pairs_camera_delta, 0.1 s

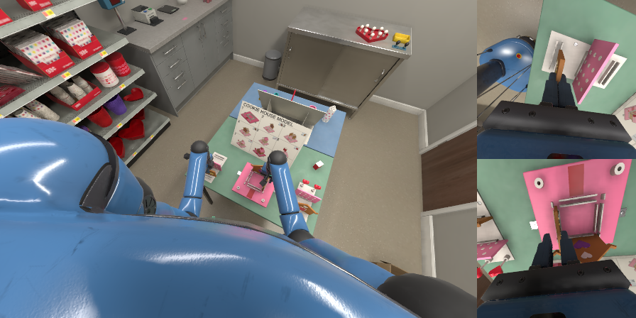R 161 109 858, 0 48 87, -90 -38 21, 19. L -173 64 902, 0 49 87, 35 -81 46, 6. Base. Camera 913, 0 -49 -87

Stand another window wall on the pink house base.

R: position x=+23 y=+8 z=-24 rotation rx=+0.0 ry=-4.7 rz=-8.5 grip=+12 | L: position x=+43 y=-1 z=-5 rotation rx=+0.0 ry=-6.6 rz=-11.9 grip=-6 | base forward=+0 left=+0 turn_left=+0.0
